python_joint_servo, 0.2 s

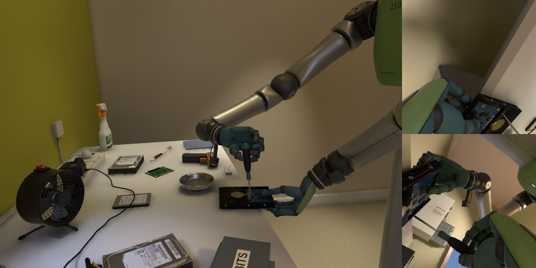R joints 50 11 -43 30 -56 98 -15, 585 -20 139, 29 95 -9, -96 29 2, 13, tips 14 30 126, 21 58 125, 4 58 123, -12 66 122, -27 70 109. L joints 63 15 -126 87 -9 -52 -80, 527 -25 4, 84 -54 -6, -4 -18 98, 10, tips 16 -30 126, 22 -56 124, 4 -54 121, -12 -53 120, -28 -62 109. Camera 878 607 373, -25 -94 -24, -96 27 -4
right.servo_j([0.870, 0.190, -0.756, 0.521, -0.982, 1.713, -0.259])
right.gripper.move(0.013)
right.move_thumb(0.014, 0.030, 0.126)
right.move_index(0.021, 0.058, 0.125)
right.move_middle(0.004, 0.058, 0.123)
right.move_ring(-0.012, 0.066, 0.122)
right.move_little(-0.027, 0.070, 0.109)
left.servo_j([1.094, 0.257, -2.195, 1.526, -0.150, -0.900, -1.395])
left.gripper.move(0.010)
left.move_thumb(0.016, -0.030, 0.126)
left.move_index(0.022, -0.056, 0.124)
left.move_middle(0.004, -0.054, 0.121)
left.move_ring(-0.012, -0.053, 0.120)
left.move_little(-0.028, -0.062, 0.109)

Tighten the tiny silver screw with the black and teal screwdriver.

right.servo_j([0.863, 0.194, -0.754, 0.529, -0.982, 1.703, -0.258])
right.gripper.move(0.000)
right.move_thumb(0.017, 0.059, 0.115)
right.move_index(0.020, 0.046, 0.120)
right.move_middle(0.005, 0.047, 0.118)
right.move_ring(-0.012, 0.065, 0.122)
left.servo_j([1.093, 0.255, -2.196, 1.523, -0.148, -0.901, -1.397])
left.gripper.move(0.000)
left.move_thumb(0.015, -0.052, 0.119)
left.move_index(0.021, -0.046, 0.120)
left.move_middle(0.005, -0.050, 0.118)
left.move_little(-0.027, -0.063, 0.109)
